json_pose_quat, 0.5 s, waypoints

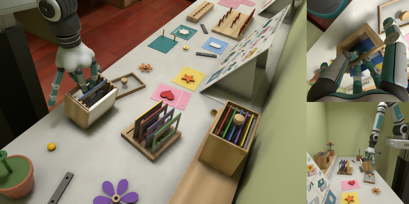R 387 144 99, 16 7 -98, 96 21 17, 0, tips 0 -5 146, 91 -30 144, 6 4 147, -5 4 150, -98 -32 141. Camera 879 -114 593, -46 54 -70, 69 71 10
{"arm": {"position": [0.387, 0.144, 0.099], "rotation": [0.042, 0.623, 0.777, 0.078], "gripper": 0.000, "thumb": [0.000, -0.005, 0.146], "index": [0.091, -0.030, 0.144], "middle": [0.006, 0.004, 0.147], "ring": [-0.005, 0.004, 0.150], "little": [-0.098, -0.032, 0.141]}}

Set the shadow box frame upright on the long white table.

{"arm": {"position": [0.367, 0.139, 0.085], "rotation": [0.049, 0.622, 0.777, 0.089], "thumb": [0.000, -0.004, 0.144], "index": [0.094, -0.031, 0.143], "middle": [0.002, 0.003, 0.145], "ring": [0.000, 0.001, 0.147], "little": [-0.095, -0.031, 0.142]}}
